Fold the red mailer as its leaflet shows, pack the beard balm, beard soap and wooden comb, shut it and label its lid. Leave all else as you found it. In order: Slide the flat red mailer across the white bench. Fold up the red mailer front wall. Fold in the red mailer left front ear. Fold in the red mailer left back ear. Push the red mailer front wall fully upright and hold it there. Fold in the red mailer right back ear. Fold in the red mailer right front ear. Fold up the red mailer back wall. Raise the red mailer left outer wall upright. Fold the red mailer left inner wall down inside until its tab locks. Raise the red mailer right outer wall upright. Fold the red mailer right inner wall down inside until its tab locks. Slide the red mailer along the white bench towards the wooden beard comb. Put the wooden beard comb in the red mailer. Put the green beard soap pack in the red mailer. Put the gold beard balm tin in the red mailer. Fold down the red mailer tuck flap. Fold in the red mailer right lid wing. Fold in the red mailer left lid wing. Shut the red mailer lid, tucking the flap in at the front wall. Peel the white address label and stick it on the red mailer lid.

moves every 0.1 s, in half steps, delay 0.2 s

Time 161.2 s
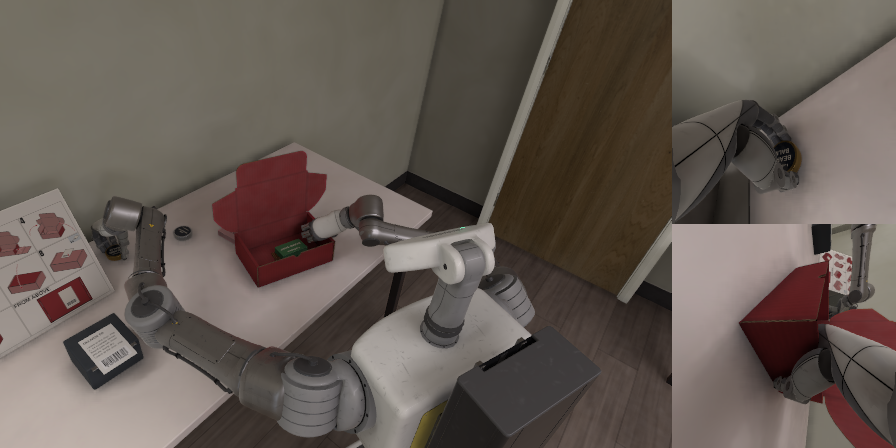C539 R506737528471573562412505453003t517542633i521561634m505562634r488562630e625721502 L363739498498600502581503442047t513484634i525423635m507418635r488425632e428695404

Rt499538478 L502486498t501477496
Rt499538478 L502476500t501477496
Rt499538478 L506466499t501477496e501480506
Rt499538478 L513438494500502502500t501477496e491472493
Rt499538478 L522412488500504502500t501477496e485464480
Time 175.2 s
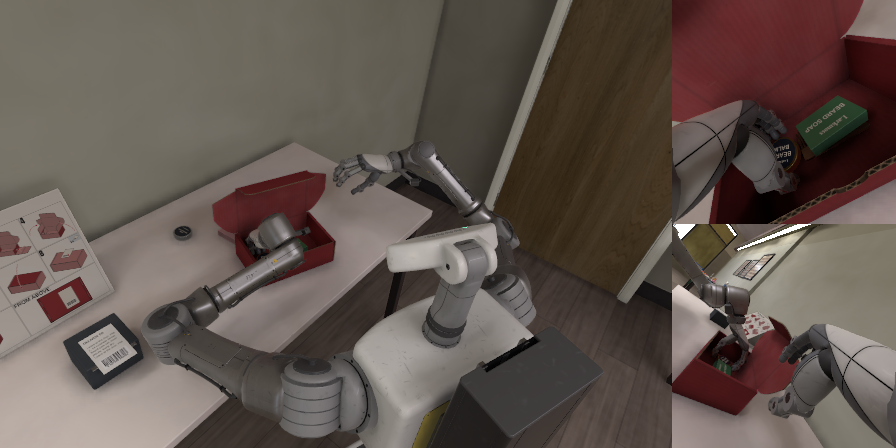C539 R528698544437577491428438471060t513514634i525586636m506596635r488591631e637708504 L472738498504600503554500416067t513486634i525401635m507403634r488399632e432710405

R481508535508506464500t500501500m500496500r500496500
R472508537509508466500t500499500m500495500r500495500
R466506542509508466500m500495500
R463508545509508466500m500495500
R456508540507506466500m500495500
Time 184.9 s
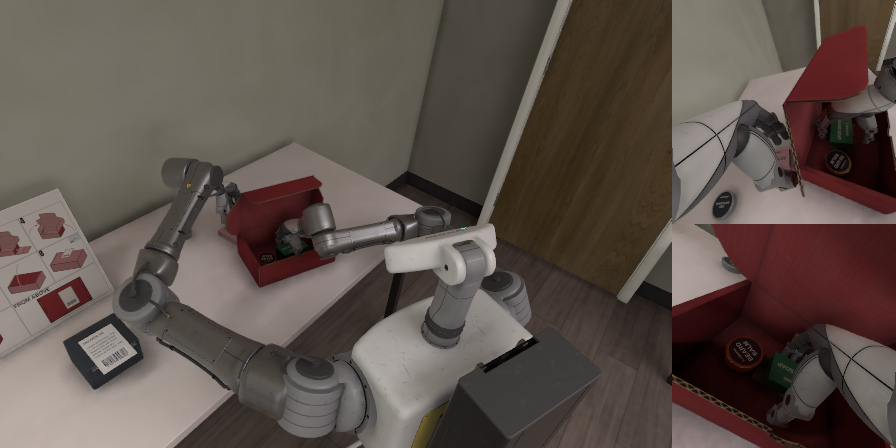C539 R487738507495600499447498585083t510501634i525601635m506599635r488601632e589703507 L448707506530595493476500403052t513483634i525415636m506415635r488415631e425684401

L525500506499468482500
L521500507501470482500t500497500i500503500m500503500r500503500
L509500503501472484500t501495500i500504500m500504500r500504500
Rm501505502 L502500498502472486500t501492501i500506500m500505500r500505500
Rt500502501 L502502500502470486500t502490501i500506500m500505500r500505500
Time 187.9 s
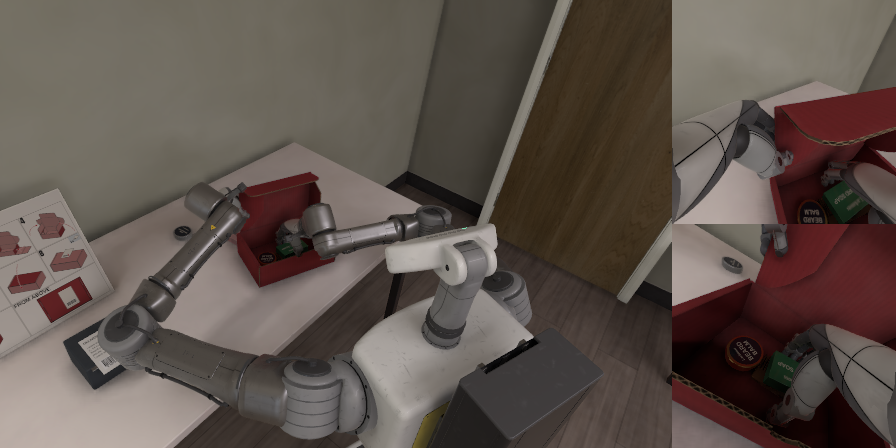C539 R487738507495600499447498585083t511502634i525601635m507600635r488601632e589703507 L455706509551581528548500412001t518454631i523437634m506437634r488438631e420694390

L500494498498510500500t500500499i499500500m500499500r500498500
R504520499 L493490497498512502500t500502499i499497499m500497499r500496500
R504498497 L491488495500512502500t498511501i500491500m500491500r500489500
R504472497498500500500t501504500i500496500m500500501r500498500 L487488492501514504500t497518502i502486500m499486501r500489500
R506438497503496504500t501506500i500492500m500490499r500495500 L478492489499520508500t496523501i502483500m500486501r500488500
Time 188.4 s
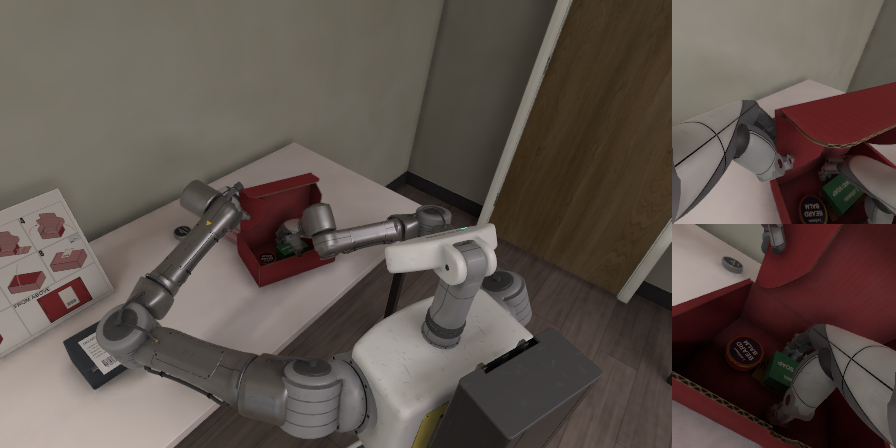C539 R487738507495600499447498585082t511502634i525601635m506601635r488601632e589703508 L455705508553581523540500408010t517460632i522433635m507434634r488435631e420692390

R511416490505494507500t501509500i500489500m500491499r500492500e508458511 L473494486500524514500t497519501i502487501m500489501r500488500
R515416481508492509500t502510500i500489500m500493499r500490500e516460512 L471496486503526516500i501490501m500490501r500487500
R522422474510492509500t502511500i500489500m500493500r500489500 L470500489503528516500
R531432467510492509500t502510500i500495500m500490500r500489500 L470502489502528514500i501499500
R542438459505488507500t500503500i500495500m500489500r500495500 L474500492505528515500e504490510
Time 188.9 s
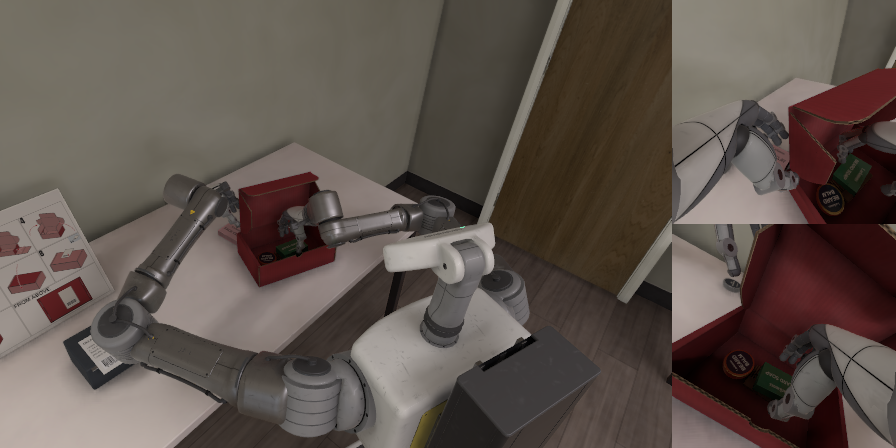C539 R489723505491600502444493582065t512511634i525589635m506597635r488593632e591695510 L448704506549586514522503402056t513486634i524412635m507415635r488416631e419688389

R553438453499478504500t500502500i500496500m500489500r500495499 L486502498505528517500e507490517
R555432454494472503500t500502500m500495500 L497504505503530520500e511490531
R550424459492470501500t500502500i500499500m500499500r500497500 L499508506503530520500
R538414470492474499500t501519496i499489498m500495498 L497506507505530519500
R516402483494484499500t500501500i500500501m500498500 L497506505507530519500
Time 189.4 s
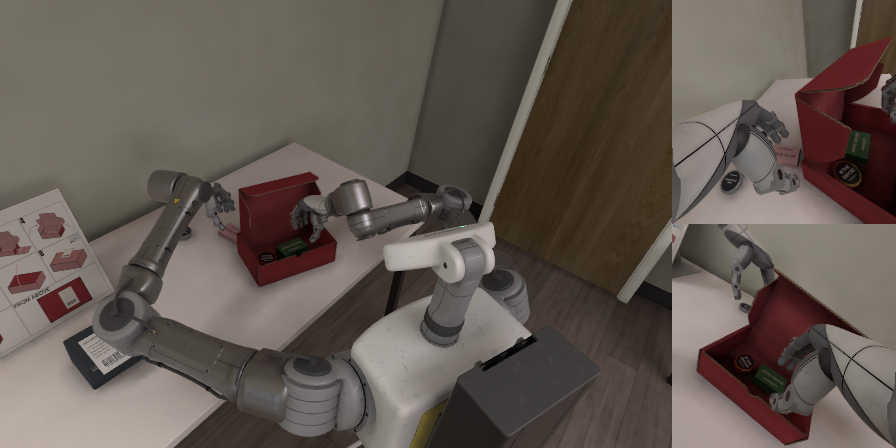C539 R500705494484599504432486572044t514520634i525580635m506581635r488582631e601687512 L442705504538592505493508401060t512487634i525411635m506411636r488411631e420685392

R495400497495494497500t500505499i500497500m500497500 L496506503509530519500
R477404510497500494500t498492502i501505501m500501501 L494506503511530518500
R461414521497504494500t499495501 L494508503511530518500
R447434537497506492500e443446489 L494508503511530516500
R438456553492506489500 L496506503512528514500
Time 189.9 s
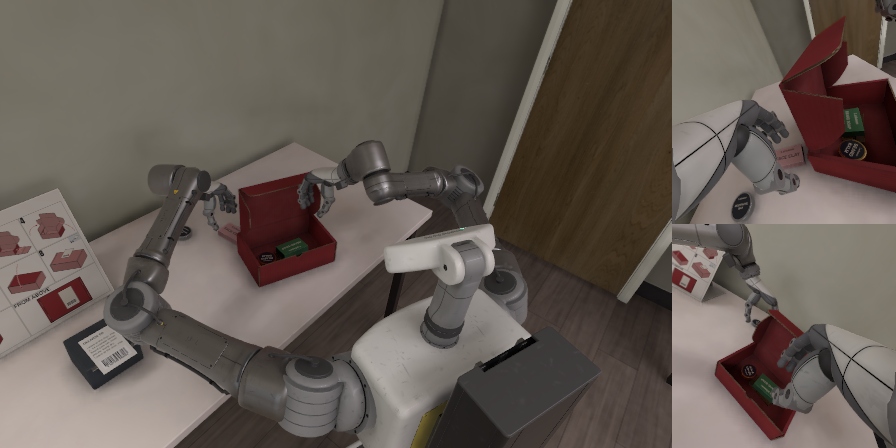C539 R502680491486599497423491564034t515527633i525576635m506579635r488580632e602670512 L440708506522597503464511408060t512487634i525411635m506411636r488411631e423685397

R434476567488506486500i500501500 L496506503510524511500
R434490578483506481500 L498504500505516507500
R433498584480504479500 L500500500503506504500
R438512577483502481500 L504498497502502502500
R451544561485502484500 L504498497
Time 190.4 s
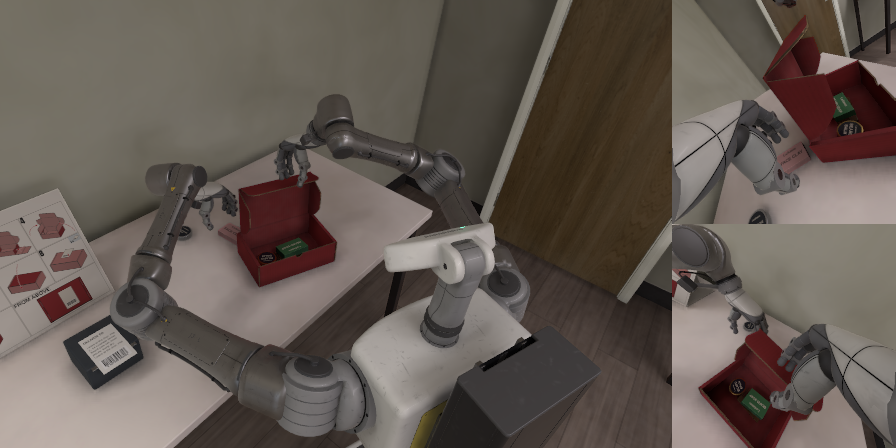C539 R487669504497599488426506567041t514522634i525579635m506579635r488580632e583658508 L438710507512599508443514419060t512487634i525411635m506411636r488411631e424686400

R468564542490500487500
R489560520
R507546495505502503500
R524536472512502512500
R533530456517502517500 L506498501500502502500
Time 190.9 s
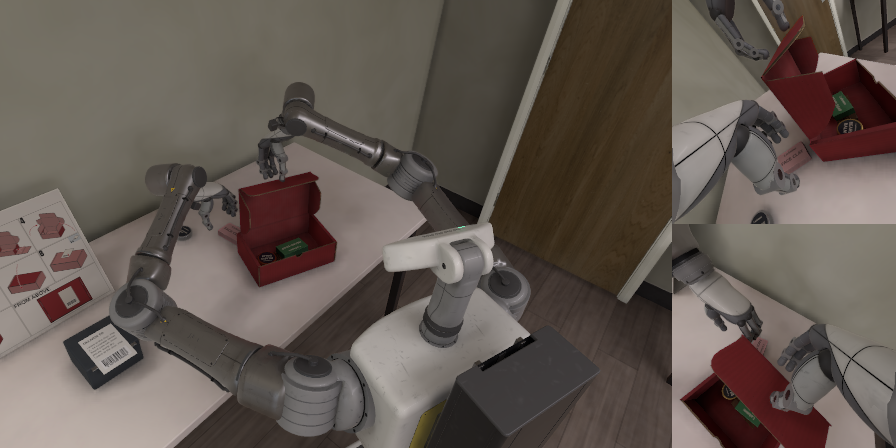C539 R474678520513595473430529565041t514522634i525580635m506579635r488580632e567659502 L438710507511599509441514421060t512487634i525411635m506411636r488411631e424686400

R535524452520504521500e572538529 L514506510500510502500
R533520454522504523500e567536524 L524516520503518504500
R532520458522502523500 L537526528505524507500
R526520461522498525500 L552532536507526507500
R523518466522494525500i500498500 L568534542505520505500
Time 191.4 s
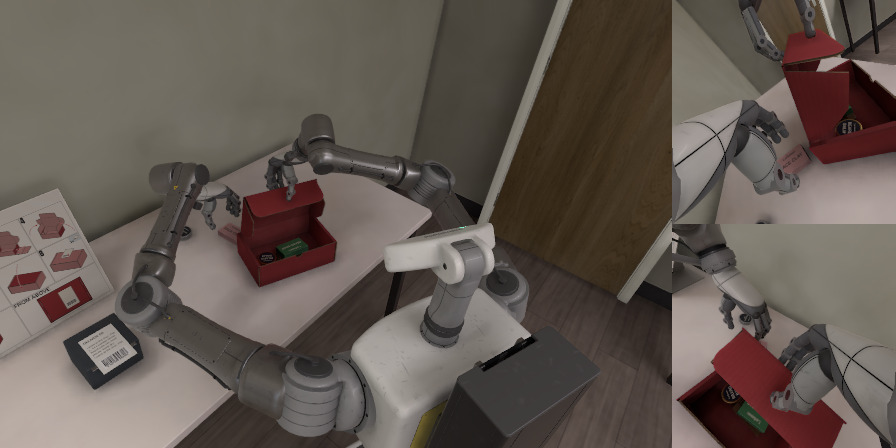C539 R481687510497599489429505570042t514522634i525581635m506579635r488580632e583669509 L440712509510599509435514425060t512487634i525411635m506411636r488411631e426687404

R521518468520490523500 L578532544502512502500
R520520470518488523500i500497500 L586526543
R520522470518488523500 L580524532e529512532
R520526470520490525500i499497499 L562524508
R517530469518490525500t500501500i499496499 L539520492
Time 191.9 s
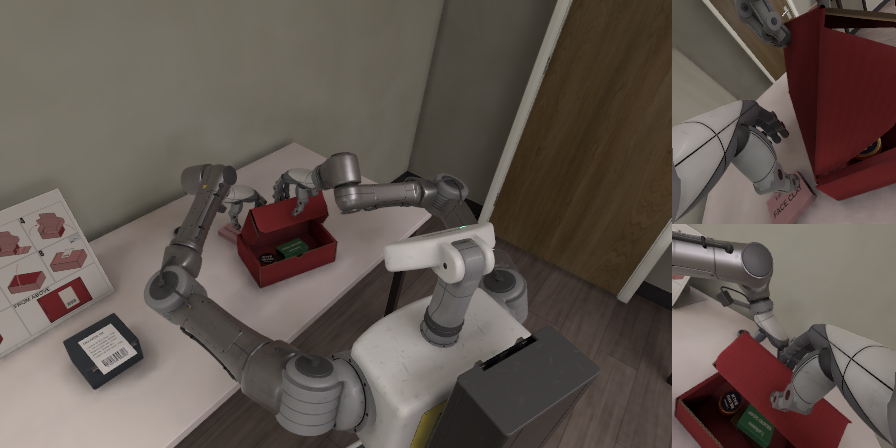C539 R485691502474596508427475564042t514521634i525581636m506579635r488580632e596681512 L458721521509599511424514437060t512487634i525411635m506411636r488411631e436691416

R517534469518488525500 L517510491
R518536473516488526500
R518540475514488526500 L500500498
R515536479512488522500i501496500
R508520489t500502500
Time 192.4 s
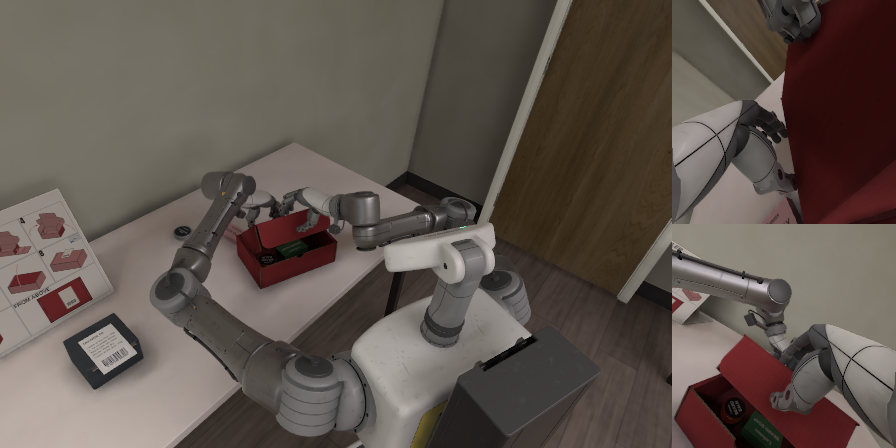C539 R489698496454586520430451552043t514521634i524581635m506579635r488580632e607699510 L468725522509599511424514436060t512487634i525411635m506411636r488411631e437694417

R501506496503498504500
Re504498501
hold
Ri500497499 L502498498
Rt501503500
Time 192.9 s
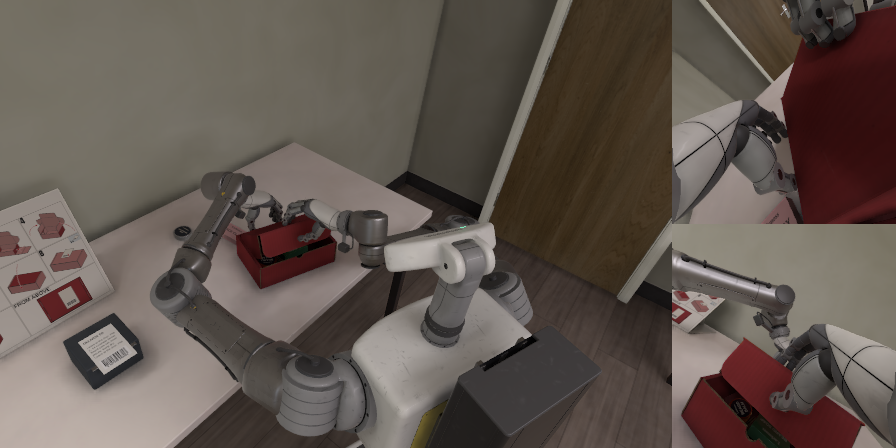C539 R491703493442578522434439544042t514521634i525579636m506579635r488580632e612709508 L467725522509599511424514436060t512487634i525411635m506411636r488411631e437694417

R500502500
R498506502
R497510505
R495512507
R497516505
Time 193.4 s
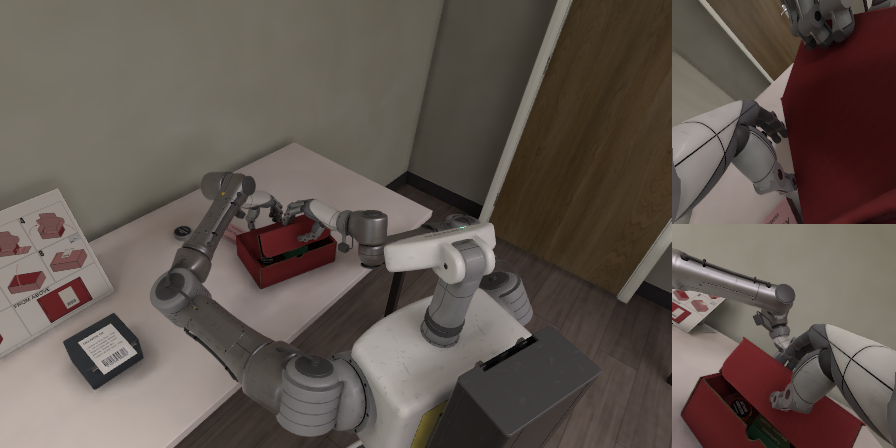C539 R491703493442578522434439544041t514521634i525579635m506579635r488580632e613709508 L468725522509599511424514436060t512487634i525411635m506411636r488411631e437694417

R502522498503500506500i499499500
R505526493506502509500
R507528493506502509500t500502499
R505526493506500509500
R505524493506500509500i500500501
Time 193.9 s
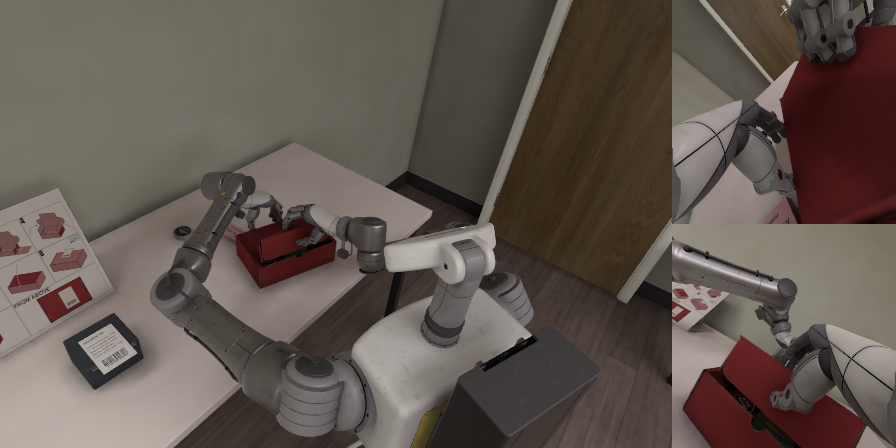C539 R491708494439576524436436543040t514522634i525578635m506579635r488580632e614715505 L468725522509599511424514436060t512487634i525411635m506411636r488411631e437694417

R503518491t500498500i500502501m500503500r500502500 Li500501500
R497512484499500492500t499496500i500504500m500504500r500504500
R492506477495498481500t499496500i500504500m500504500
R490504473492498475500t499496500i500503500e463450524
R494506475492498473500t500498500e463448522
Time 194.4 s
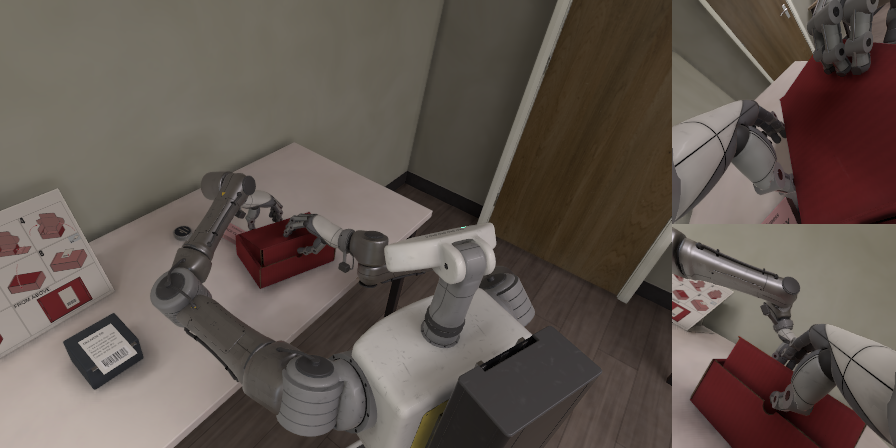C539 R492714492437573526439433541044t514521634i524581636m506582635r488582632e615723502 L468725522509599511424514436060t512487634i525412635m506411636r488411631e437694417

R501514480490498473500e473452519
R503520483486498474500e480458515
R504518487486498476500i501499499e484466511
R502520489491496479500m500498500
R501526494493498485500i500499500
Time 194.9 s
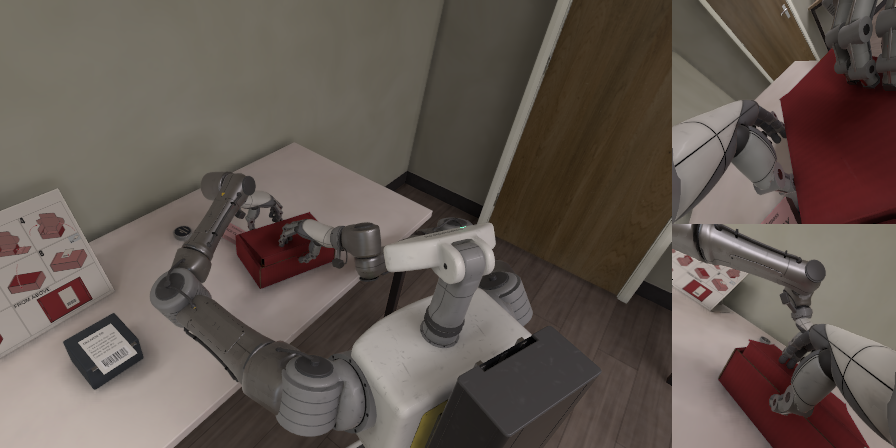C539 R491717486454587518425451545051t513518634i524585636m506585635r488584632e607710507 L467725522509599511424514436060t512487634i525412636m506411636r488411631e437694417

R499524496494500491500m500497500
Rm500497500
L500490500t500497500i500503500m500503500r500503500
R500508498m500496501 L498474502t501494500i500506500m500507500r500506500
R497496496500500500500m500495501 L496454501500498502500t501491501i500509500m500510500r500509500
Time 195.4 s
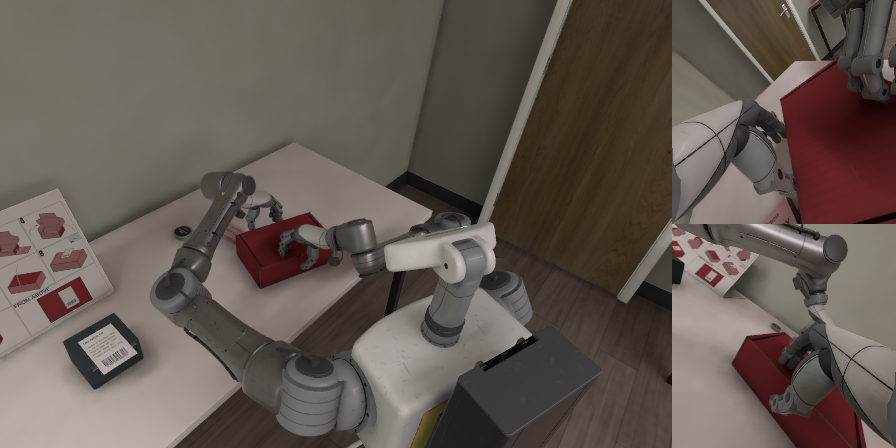C539 R492723484466593511419465547051t513518634i525584636m506586635r488584632e605708508 L468725522509599511424514436060t512487634i525412636m506411636r488411631e437694417

R491468495505504505500 L493440495498494502500t502491501i500505500m500506500r500505500
R492442501510510509500m501496500 L493440481494488503500t501496500i500505500m500506500r500505500
R505434517510512511500m500501500 L492458463493480505500t501496500i500504500r500504500
R517442530510508511500e520472509 L492478453491474506500t501488497i499508498m500505498
R522462533507506507500m500502500 L494490450489474506500t500500499i500501500m500501500r500501500
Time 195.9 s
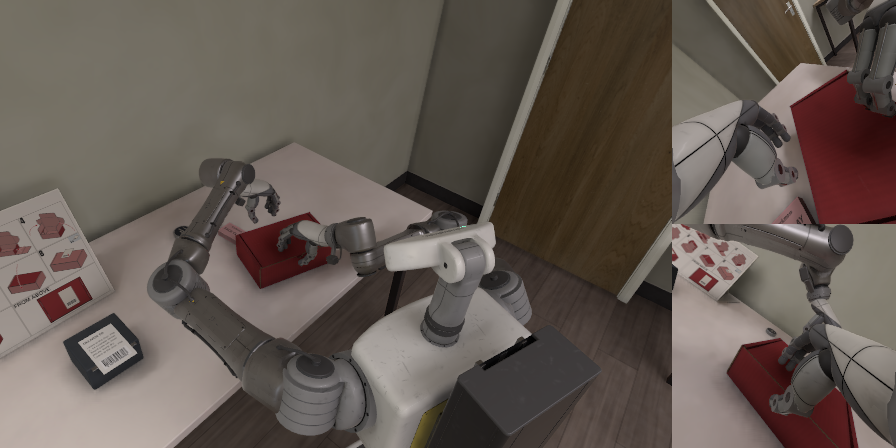C539 R491717485464592516422461549048t513518634i525583636m506581636r488584632e602706508 L466714521507599510427512433040t514477635i525420636m506421636r488420631e435687416

R519478527505504505500 L494494452489476506500t500502500
R510490515 L496496460490480504500
R503496504 L497498472492486501500
L498498486
hold
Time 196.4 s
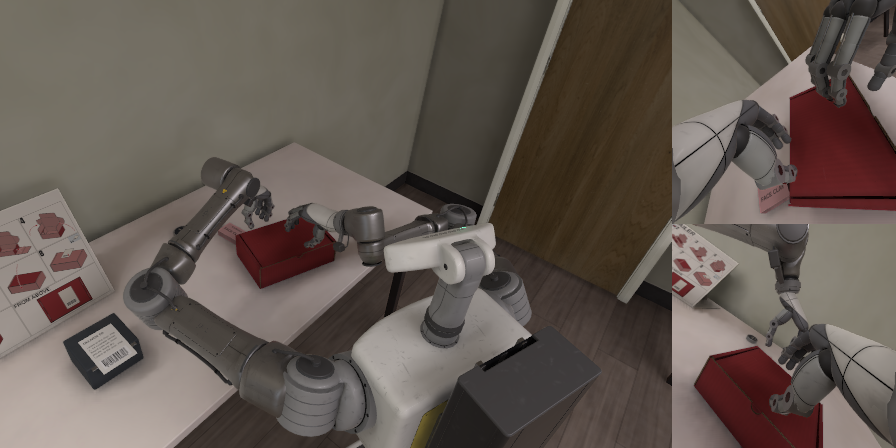C539 R494707492459588523427453550049t513518634i525583636m507583636r488584632e608702510 L464711508500600502444502417035t514475634i525423635m506424636r488423631e427685406

L502498498
hold
hold
hold
R503498495
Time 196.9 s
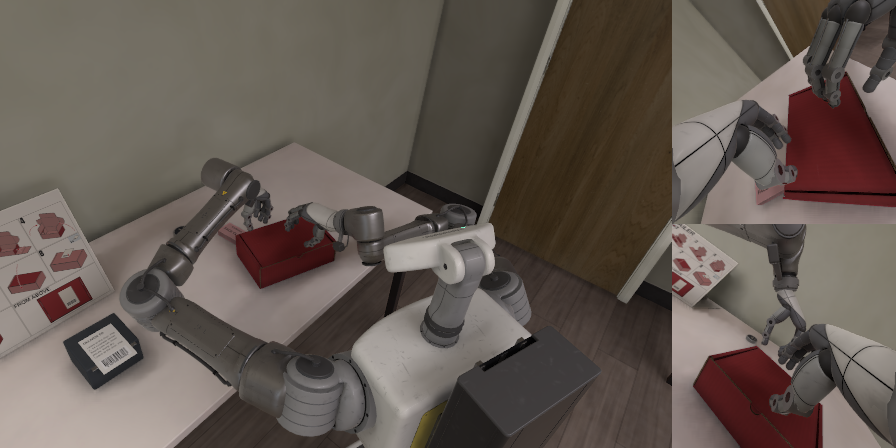C539 R494707492459588523427453550049t513518634i525583636m507583636r488584632e607702510 L463711507500600500446500416036t514476634i525423636m506424636r488422631e427684405

R503496495
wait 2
R502498498
hold
Li500499500m500500499
Lt499507502i499491502m500507496r500505498
Lt497519502i496478502m499521479r500522486
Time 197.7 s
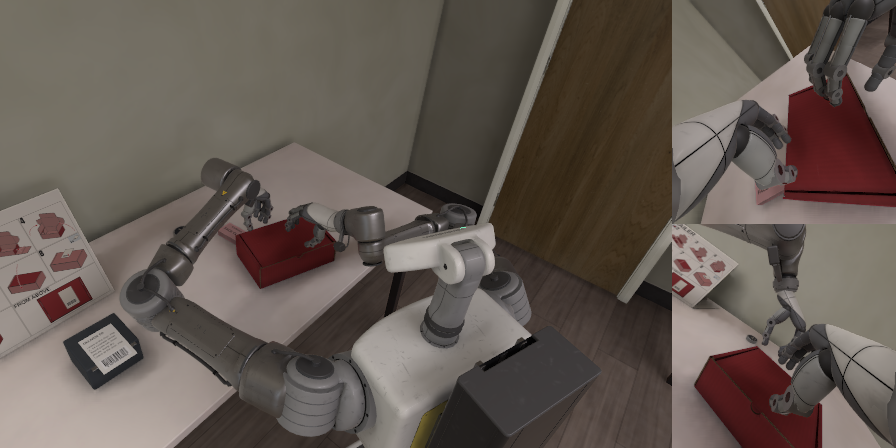C539 R495707492459588523427453550049t513518634i525583636m507583636r488584632e607701510 L463711507500600500446500416036t514476634i525423636m506424636r488422631e427684405

Lt495528500i495470500m500528459r500531467
Lt496526497i494475496m501519453r500528453
Li495486497r501511458
Lt499507498m501501490
Lm500500496r501499490
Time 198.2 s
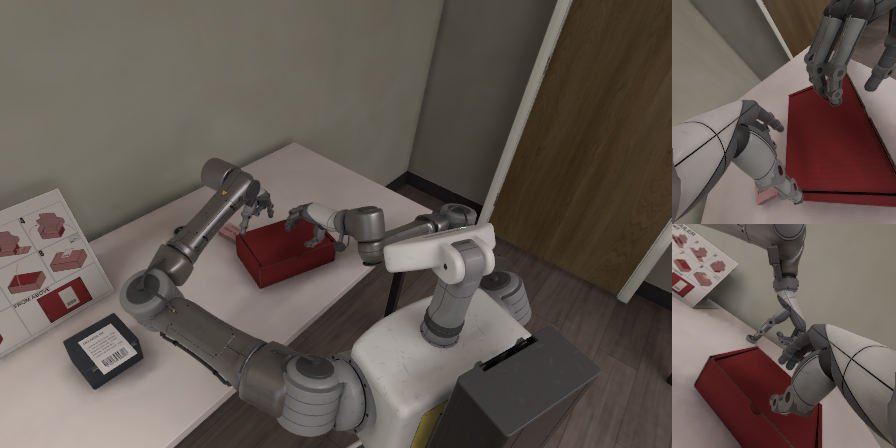C539 R495707492459588523427453550049t513518634i525583636m507583636r488584632e607701510 L463711507500600500446500416067t509505634i519390635m506453588r488458589e427684405

hold
Lr500500498
hold
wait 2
L494486479507498495500t501495501i500507501e486502476
L485474456515496490500t501491501i499510501e468508442
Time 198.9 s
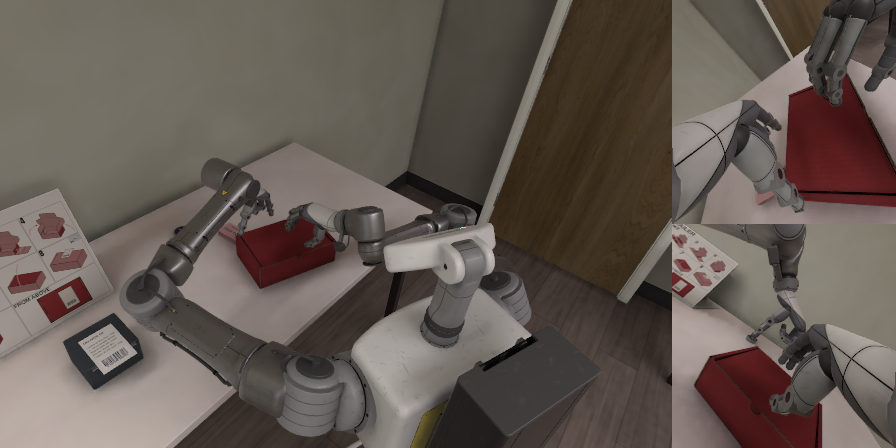C539 R495707492459588523427453550049t513518634i525583636m507583636r488584632e607701510 L463711507500600500446500416073t509510633i517387634m507453580r489457571e427684405

L474462429519494483500t502489501i500512501e457514412
L468456414523492480500t502490500i500510500e456520392
L463450409523492480500t502490500i500510500e460514381
L463454409521492480500t502490500i500510500e468508380
L463456409521494482500t502490500i500511500
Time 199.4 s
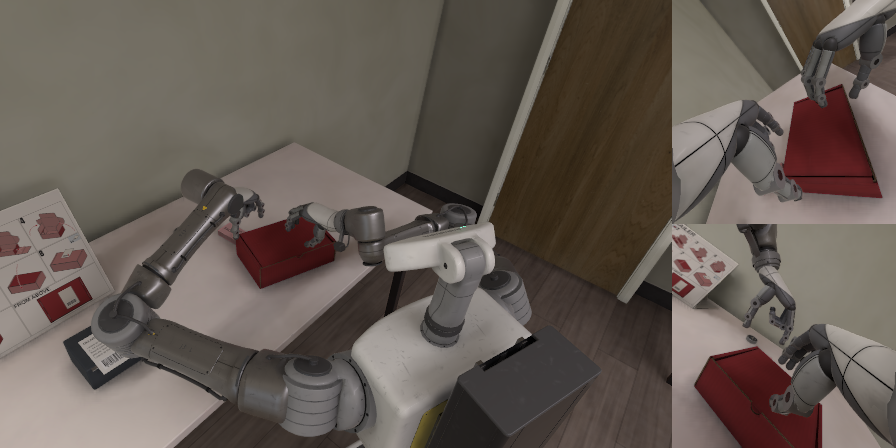C539 R495707492459588523427453550049t513518634i525583636m507583636r488584632e608701510 L459703494511598514451517415055t511498634i517401635m507453580r489457571e418686386

L461456409520494485500t502490500i500511500
L459458407518494485500t502490500i500511500
L459460407516496487500t502491500i500511500
L457462410516496489500t501493500i500505500
L455466410515496492500t501493500i500505500
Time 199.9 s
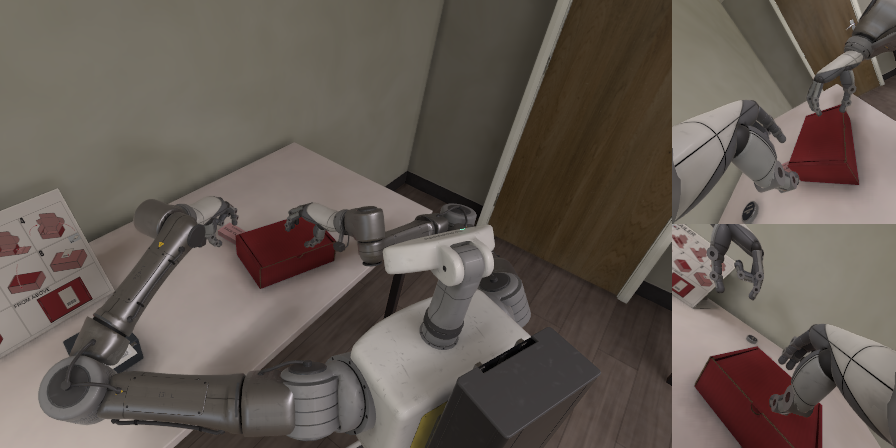C539 R495707492459588523427453550049t513518634i525583636m507583636r488584632e607702510 L448691470523591534461541418031t513482634i516418635m507453580r489457571e412686352

L453468410513498492500t500499499i500505499
L453470410513498494500t501485496i502521495m500500498r500500498
L451474411511498494500t500499500i499501500m500500501r501500500
L449478409510500496500t500500501i499496501m500500501r500500501
L447482409510502498500t499495500i500502500m500501500r499500500
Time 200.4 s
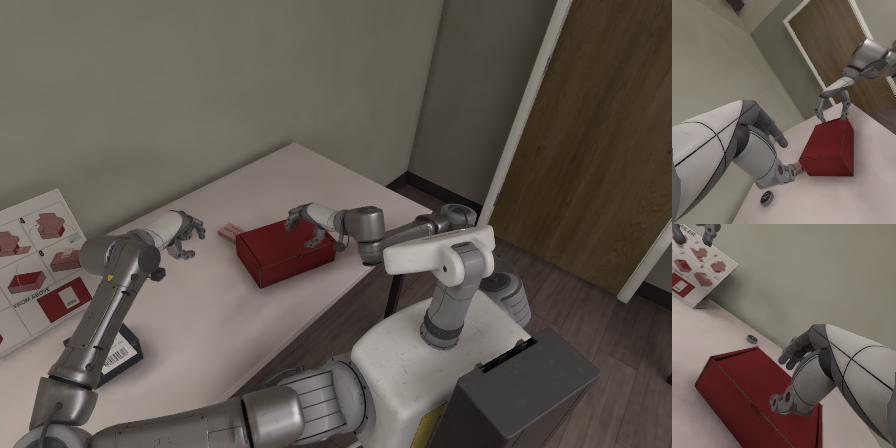C539 R495707492459588523427453550049t513518634i525583636m507583636r488584632e607702510 L436682447528583548468556424014t515472633i517432634m507453579r489456571e418683322

L447488409508502499500t500501501i500497501m499500500r499500500
L447494409508502501500m499500500
L445498410507504503500m500499501e522552474
L445504412507506503500e518542485
L445514414507508505500e516542489
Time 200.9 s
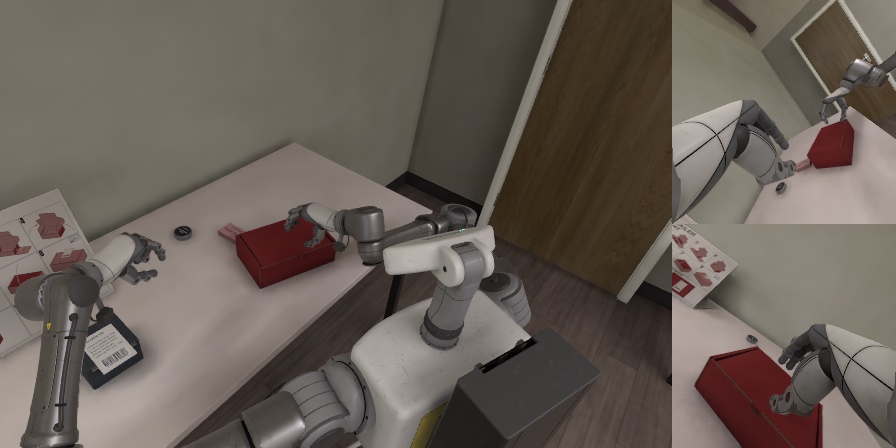C539 R494707492459588523427453550049t513518634i525583636m507583636r488584632e608702510 L421678423529577557468564430012t515470634i517430635m506453580r489457571e425696307

L444528416505510507500e513538494
L446538420505510507500e510534498
L450550427508512509500e509534503
L455560434508514509500
L465558449506514509500
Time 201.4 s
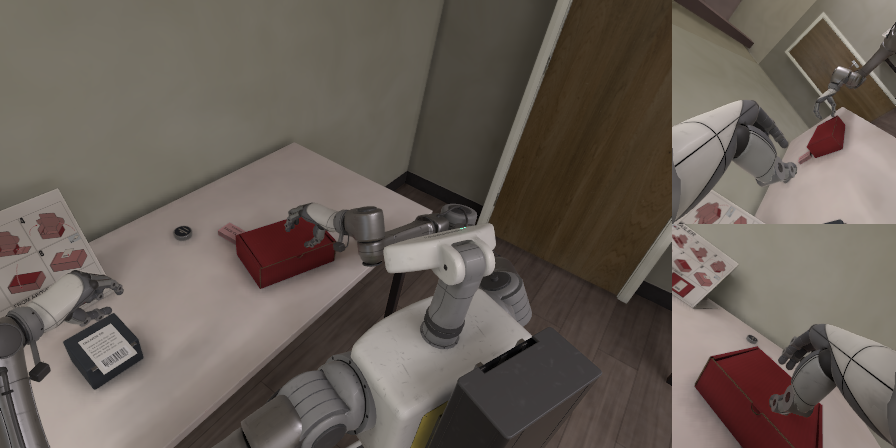C539 R494707492459588523427453550049t513518634i525583636m507583636r488584632e608702510 L407682402529575560462566436015t515472634i517428636m507453581r489457571e430708303

L478548467503510508500
L491526483501506504500
L499508494
hold
hold
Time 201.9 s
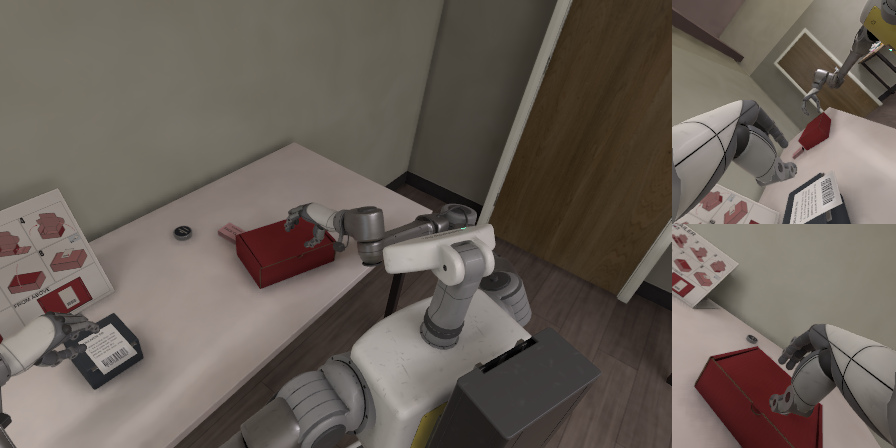C539 R494707492459588523427453550049t513518634i525583636m507583636r488584632e608702510 L397697389530573562451567445015t515472634i517428636m507453581r489457571e432715305

hold
hold
L504496499
hold
hold
L504498499
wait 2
L501516494
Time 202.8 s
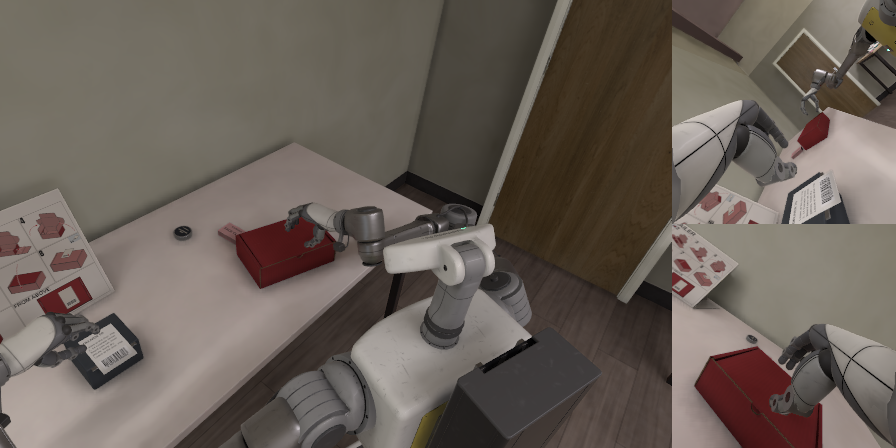C539 R494707492459588523427453550049t513518634i525583636m507583636r488584632e608702510 L397697389530573561451567444015t515472634i517428636m507453581r489457571e432715305

L498540488
L496562487500498500500
L496576490e521534494
L502584498e522536498
L507578507e519538505
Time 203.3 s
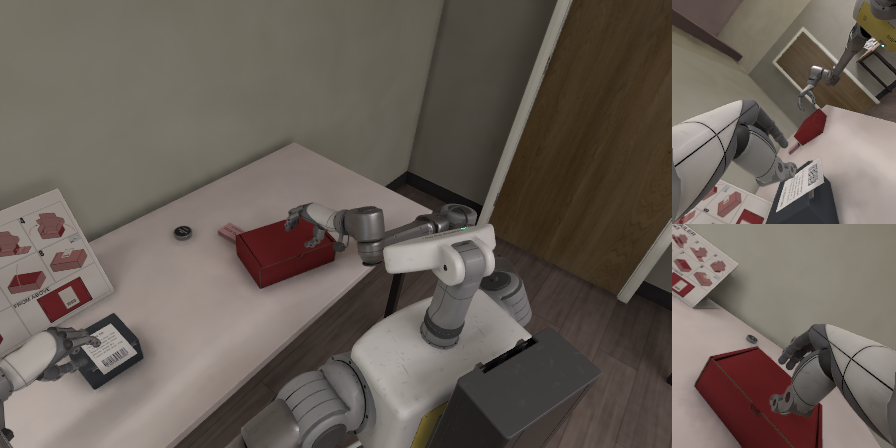C539 R494707492459588523427453550049t513518634i525583636m507583636r488584632e608702510 L396707387530573562451567444015t515472634i517428636m507453581r489457571e434719305

L512552514
L517522519
L517506517
L516500512
L509498507
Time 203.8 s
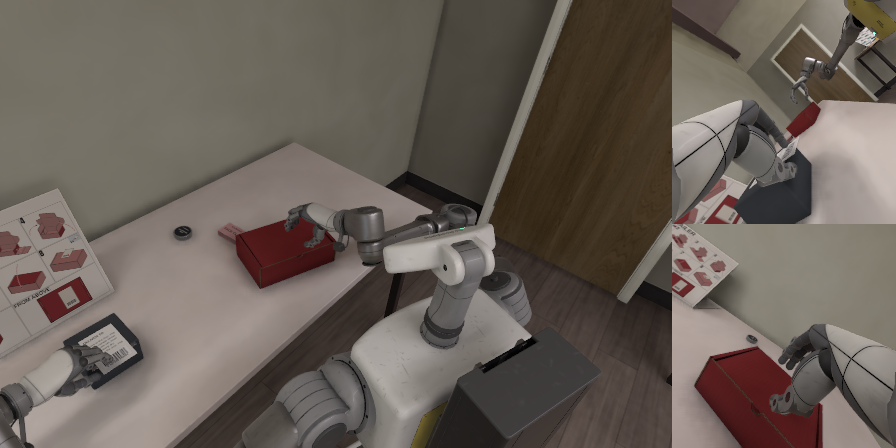C539 R494707492459588523427453550049t513518634i525583636m507583636r488584632e608702510 L399722390530573561451567444015t515472634i517428636m507453581r489457571e438728305

hold
hold
Lt500497500i499502500
Lt501494500i500506500
hold
Lt501495500i501507500
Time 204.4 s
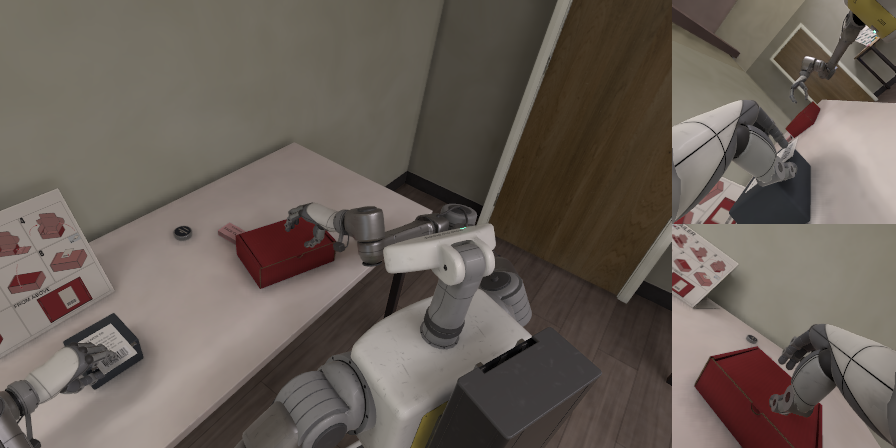C539 R494707492459588523427453550049t513518634i525583636m507583636r488584632e608702510 L400722391530573561451567444013t515470634i516429636m507453581r489457571e439729305

Lt501496500i501506500
Lt501496500i501506500
Lt501496500i501506500
Lt501496500i501506500
Lt501496500i500502499
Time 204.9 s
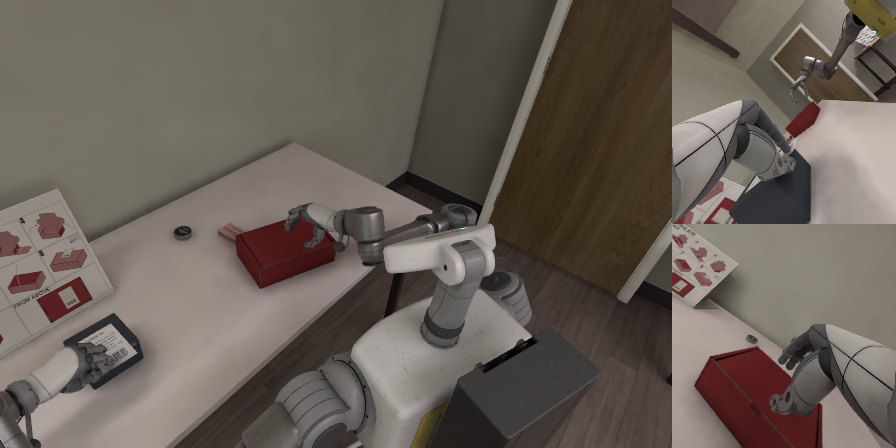C539 R494707492459588523427453550049t513518634i525583636m507583636r488584632e608702510 L400722391530573561451567444001t516463634i518438636m507453581r489457571e439729305

Lt501495500
Lt501495500
Lt501494499i500500499
Li501508498m500500499
Lt501493497i502512496m500500496r501500497
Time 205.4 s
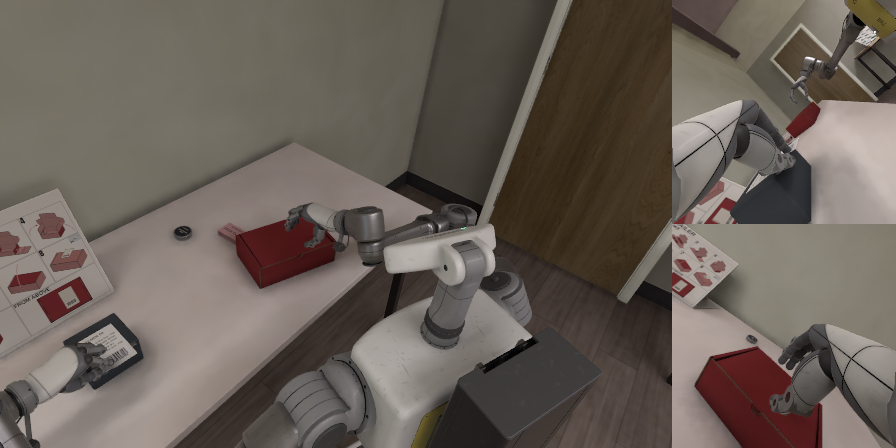C539 R494707492459588523427453550049t513518634i525583636m507583636r488584632e608702510 L400722391530573562451567444000t517459635i518441636m507453581r489457571e439728305

Lt501494497
Lt500495498m500500497r500500497
Lt500495499m500500497r500500497
Lt500495499m500500497r500500497
Lt500495499m500500497r500500497
